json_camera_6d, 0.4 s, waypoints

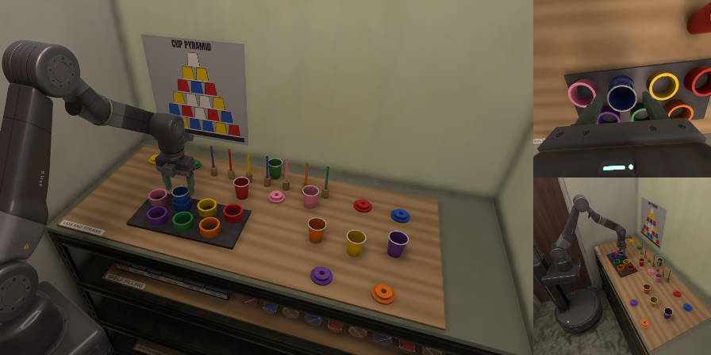R -278 35 1179, 1 80 60, 95 18 -26, 72. Base. Camera 826, -1 -80 -60
{"arm": {"position": [-0.278, 0.035, 1.179], "rotation": [0.317, -0.573, 0.756, 0.949, 0.185, -0.257], "gripper": 0.072}, "base": [0.000, 0.000, 0.000]}

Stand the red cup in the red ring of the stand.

{"arm": {"position": [-0.234, -0.004, 1.167], "rotation": [0.324, -0.566, 0.758, 0.946, 0.189, -0.263], "gripper": 0.072}, "base": [0.000, 0.000, 0.000]}
